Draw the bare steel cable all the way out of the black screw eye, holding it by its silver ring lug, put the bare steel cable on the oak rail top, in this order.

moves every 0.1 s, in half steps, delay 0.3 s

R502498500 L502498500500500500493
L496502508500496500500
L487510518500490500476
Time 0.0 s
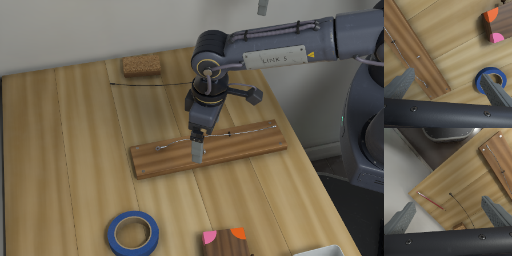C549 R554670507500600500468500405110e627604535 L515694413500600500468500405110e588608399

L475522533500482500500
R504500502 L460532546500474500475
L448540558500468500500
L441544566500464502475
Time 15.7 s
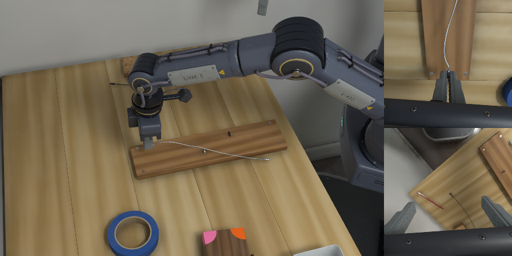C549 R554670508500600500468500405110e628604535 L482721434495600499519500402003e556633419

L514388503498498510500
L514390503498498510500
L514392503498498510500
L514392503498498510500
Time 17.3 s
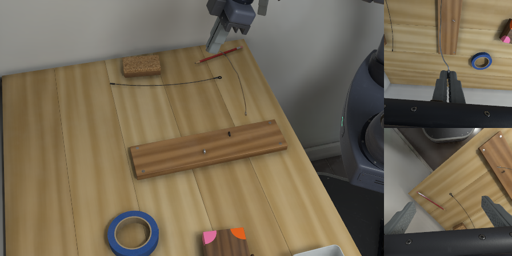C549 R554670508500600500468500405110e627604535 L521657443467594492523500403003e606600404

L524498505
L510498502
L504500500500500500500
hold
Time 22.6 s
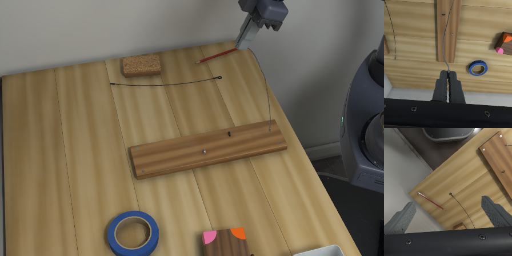C549 R554670508500600500468500405110e627604535 L532657446467594492524500403003e611600400

L492532508
L492534508
L492534506502500498500
L488532506
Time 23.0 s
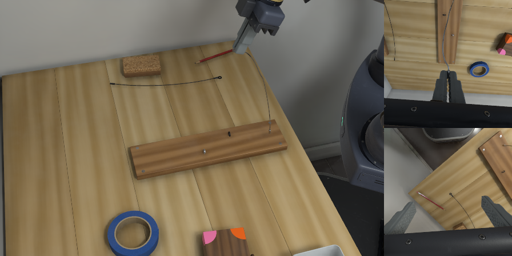C549 R554670508500600500468500405110e627604535 L530662447467594492524500403003e609600402

L486532503
L478532499500500498500
L466534493500500496500
L445538486502500496500
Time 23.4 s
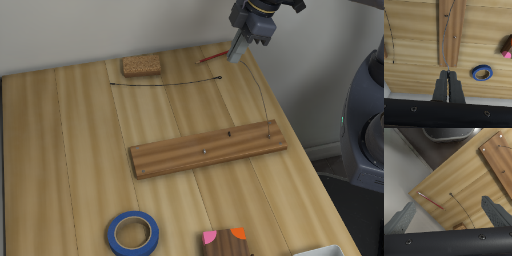C549 R554670508500600500468500405110e627604535 L527669448468594493523500403003e606600404

L425546477502500494500
L413550472502500494500
L411556470502500494500e419532527
L419566473502500492500
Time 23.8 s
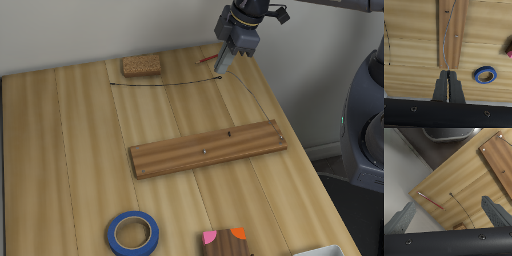C549 R554670508500600500468500405110e627604535 L518677446471595493524500403003e597602410

L429576475502500490500
L435586479502500488500
L441588480502500488500
L449594482504500488500
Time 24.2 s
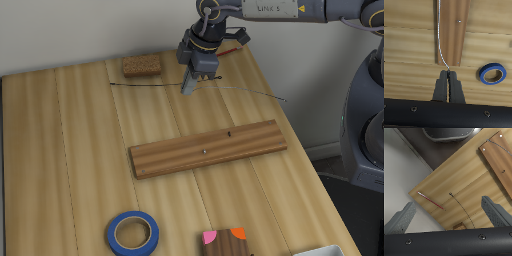C549 R554670508500600500468500405110e627604535 L500690440477597495524500403003e580610416

L459600482505500486500
L469600487505500484500
L474596489505500484500
L482580491502500488500
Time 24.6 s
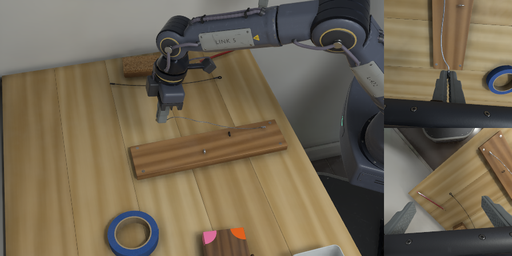C549 R554670508500600500468500405110e628604535 L488710436487599497524500403003e563624418

L492564496502500492500
L496552498
L500538500502500498500
L502522502
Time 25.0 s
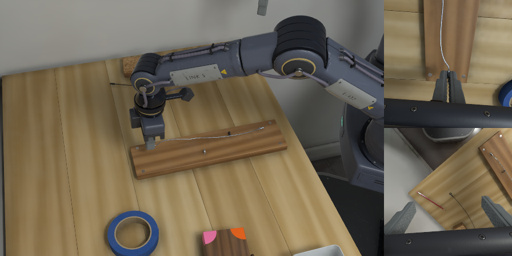C549 R554670507500600500468500405110e628604535 L482729434498600499524500403003e553639419

hold
hold
hold
L502498500
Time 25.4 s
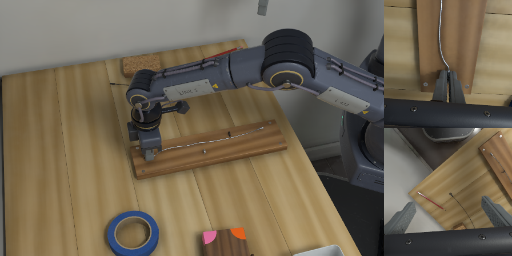C549 R554670508500600500468500405110e628604535 L482737434500600500524500403003e551642419

L502498500500500500519
hold
hold
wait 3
L504490500500500500506
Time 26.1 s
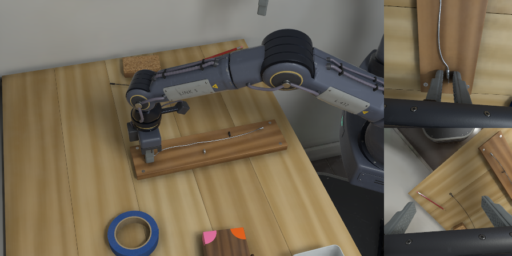C549 R554670508500600500468500405110e627604535 L482737434500600500524500403022e551642419

L504476500
L510454500500500500513
L518434499
L530420497500500500511
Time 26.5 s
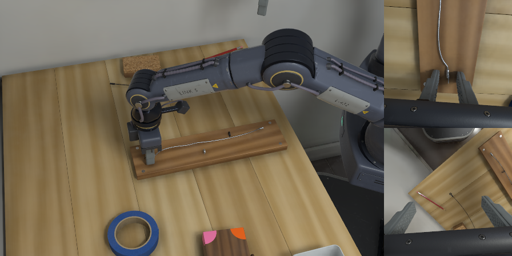C549 R554670508500600500468500405110e628604535 L482735434500600500524500403028e551641419

L544412498
L550414496498500500509
L550420496
L542434496500500500504
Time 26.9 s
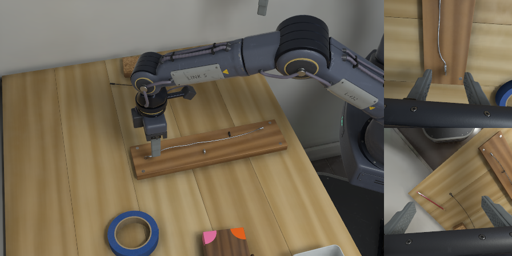C549 R554670508500600500468500405110e628604535 L488719433500600501524501403052e559630417

L530452497
L518470499
hold
hold
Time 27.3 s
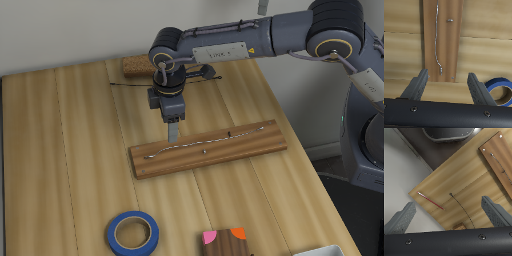C549 R554670508500600500468500405110e627604535 L496706432499600500524500403066e568619414

hold
hold
hold
hold
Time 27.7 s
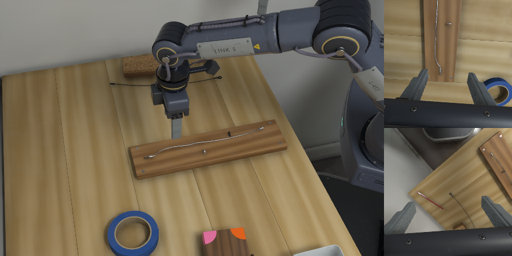C549 R554670508500600500468500405110e627604535 L497704432500600500524500403066e569619414

hold
hold
hold
hold
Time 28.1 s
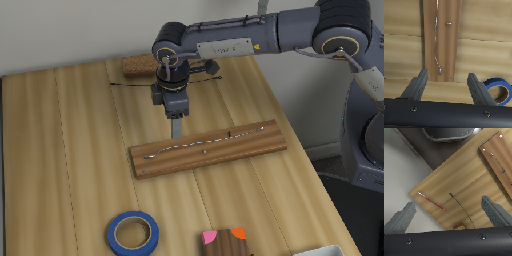C549 R554670508500600500468500405110e627604535 L497704432500600500524500403066e569619414

hold
hold
hold
hold
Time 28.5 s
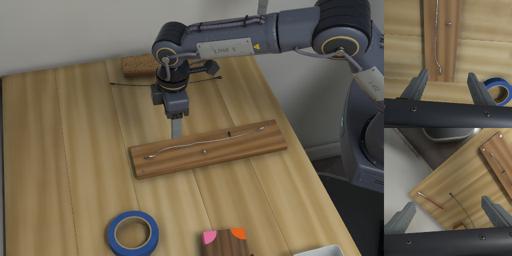C549 R554670508500600500468500405110e627604535 L497704432500600500524500403066e569619414

done
